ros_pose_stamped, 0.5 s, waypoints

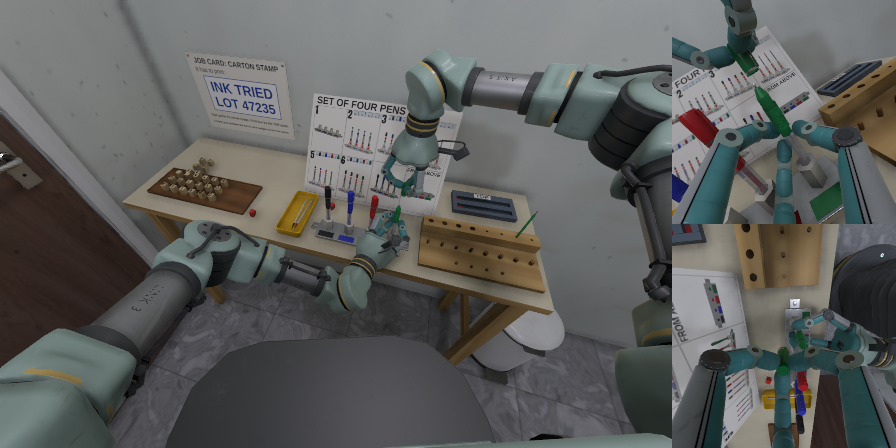R 573 -192 181, 0 0 -100, -62 78 0, 10, tips 0 -14 131, 10 7 132, -12 5 132. L 555 -175 87, 82 -57 1, -57 -82 0, 15, tips 0 19 145, 12 -6 144, -12 -7 144. Base. Camera 105 -6 594, 66 -3 -75, -5 -100 0
right_pose: {position: {x: 0.5732, y: -0.1918, z: 0.1807}, orientation: {x: 0.329, y: -0.944, z: -0.002, w: 0.000}}
right_gripper: {position: 0.0097}
right_thumb: {thumb_x: 0.0000, thumb_y: -0.0135, thumb_z: 0.1315}
right_index: {index_x: 0.0100, index_y: 0.0071, index_z: 0.1317}
right_middle: {middle_x: -0.0118, middle_y: 0.0047, middle_z: 0.1322}
left_pose: {position: {x: 0.5546, y: -0.1747, z: 0.0870}, orientation: {x: 0.673, y: -0.210, z: 0.677, w: 0.214}}
left_gripper: {position: 0.0146}
left_thumb: {thumb_x: 0.0000, thumb_y: 0.0191, thumb_z: 0.1453}
left_index: {index_x: 0.0117, index_y: -0.0061, index_z: 0.1440}
left_middle: {middle_x: -0.0120, middle_y: -0.0065, middle_z: 0.1438}
base: {forward: 0.0000, left: 0.0000, turn_left: 0.000}

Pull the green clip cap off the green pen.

right_pose: {position: {x: 0.6151, y: -0.2175, z: 0.0549}, orientation: {x: 0.266, y: -0.964, z: 0.000, w: 0.000}}
right_gripper: {position: 0.0000}
right_thumb: {thumb_x: 0.0000, thumb_y: -0.0031, thumb_z: 0.1241}
right_index: {index_x: -0.0020, index_y: -0.0019, index_z: 0.1217}
right_middle: {middle_x: 0.0029, middle_y: -0.0039, middle_z: 0.1209}
left_pose: {position: {x: 0.5506, y: -0.1717, z: 0.0862}, orientation: {x: 0.674, y: -0.209, z: 0.676, w: 0.214}}
left_gripper: {position: 0.0388}
left_thumb: {thumb_x: 0.0000, thumb_y: 0.0272, thumb_z: 0.1463}
left_index: {index_x: 0.0250, index_y: -0.0130, index_z: 0.1468}
left_middle: {middle_x: -0.0247, middle_y: -0.0133, middle_z: 0.1467}
base: {forward: 0.0005, left: -0.0003, turn_left: 0.000}
